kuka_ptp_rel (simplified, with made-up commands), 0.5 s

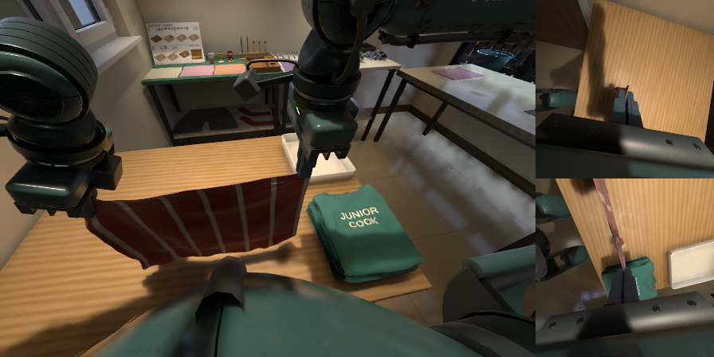R joints 125 39 -96 124 -63 88 -5, 324 -112 1100, 7 0 -100, 100 -2 7, 2. L joints 133 42 -113 131 109 -101 -12, 323 227 1076, 8 43 -90, 100 -3 7, 2. Torso joints 387. Base. Head -10 46. Camera 109 -14 1316, 68 -12 -72, -17 -99 0

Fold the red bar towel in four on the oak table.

R: GRIP(0.6)
L: GRIP(0.9)
